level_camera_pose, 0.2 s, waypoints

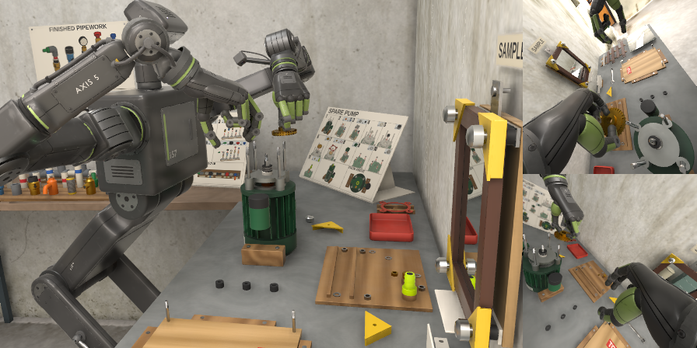R -60 143 826, 10 97 23, 96 -15 23, 43, tips 15 18 124, 24 75 125, 6 76 126, -10 40 66, -22 40 60. L 46 179 1067, 1 100 -1, -11 1 99, 11, tips 18 -28 107, 18 -64 108, 6 -45 63, -10 -42 56, -22 -42 51. Base. Camera 487, -1 25 97, 100 5 0
R485536456510597523596485523043t500500500i500500500m500500500r500500500l500500500 L512545517501600499489501599011t500500500i500500500m500500500r500500500l500500500 B500500500

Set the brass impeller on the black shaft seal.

R485536457510597523596485523042 L503550525500600500490500600000t500493497i501508496l501501501
